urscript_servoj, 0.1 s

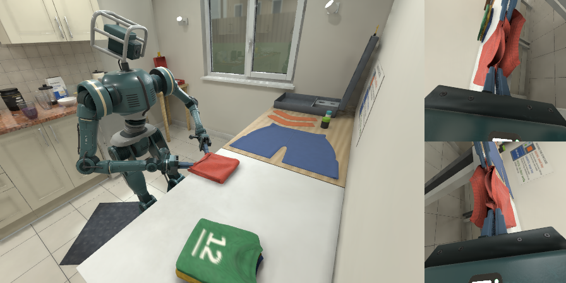R joints 3 26 -47 100 -165 4 -74, 424 11 827, 67 72 -19, 28 0 96, 4. L joints -3 50 -41 104 -159 -10 -65, 423 161 827, 73 -65 -21, -28 0 -96, 5. Torso joints 431. Base. Camera 1034 -605 1460, -52 70 -49, 81 58 -3
servoj([0.0508, 0.4494, -0.8243, 1.7516, -2.8788, 0.0777, -1.2891]) # right
rq_move(246) # right
servoj([-0.0556, 0.8814, -0.7094, 1.8110, -2.7716, -0.1831, -1.1313]) # left
rq_move(244) # left
set_torso([0.431])
set_base([0.000, 0.000, 0.0000])

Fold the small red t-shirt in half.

servoj([0.0354, 0.4483, -0.8183, 1.7610, -2.8800, 0.0763, -1.3014]) # right
rq_move(255) # right
servoj([-0.0930, 0.8852, -0.6878, 1.8277, -2.7708, -0.1898, -1.1462]) # left
rq_move(239) # left
